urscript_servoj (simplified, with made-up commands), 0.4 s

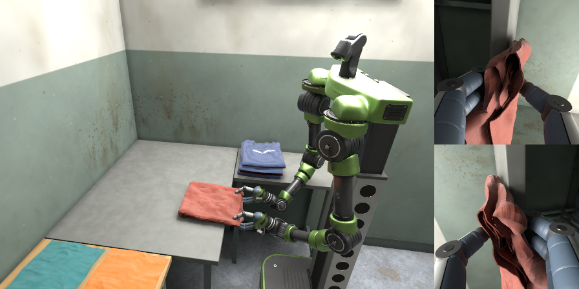R joints -45 -23 83 -143 -77 -39, 425 -105 830, 99 0 -11, -11 0 -99, 15, tips 0 -18 146, 12 14 147, -12 15 147. L joints -48 -22 82 -141 -79 -41, 422 94 828, 99 0 -11, 11 0 99, 12, tips 0 12 146, 12 -15 147, -12 -18 147. Torso joints 607. Base. Camera 411 1097 1760, 10 -88 -46, -99 -12 2
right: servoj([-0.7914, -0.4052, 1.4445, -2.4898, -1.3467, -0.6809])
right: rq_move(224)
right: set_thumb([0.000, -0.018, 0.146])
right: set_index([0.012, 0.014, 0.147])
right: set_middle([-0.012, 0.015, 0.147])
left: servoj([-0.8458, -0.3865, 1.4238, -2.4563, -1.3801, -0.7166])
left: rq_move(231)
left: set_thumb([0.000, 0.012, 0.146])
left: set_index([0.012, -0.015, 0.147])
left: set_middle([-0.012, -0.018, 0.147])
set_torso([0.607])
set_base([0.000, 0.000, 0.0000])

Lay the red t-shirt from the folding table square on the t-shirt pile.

right: servoj([-0.8042, -0.4287, 1.4966, -2.4623, -1.3162, -0.7106])
right: rq_move(255)
right: set_thumb([0.000, -0.008, 0.146])
right: set_index([0.012, 0.006, 0.147])
right: set_middle([-0.012, 0.007, 0.147])
left: servoj([-0.8619, -0.4103, 1.4793, -2.4251, -1.3513, -0.7468])
left: rq_move(255)
left: set_thumb([0.000, 0.008, 0.145])
left: set_index([0.012, -0.007, 0.146])
left: set_middle([-0.012, -0.009, 0.146])
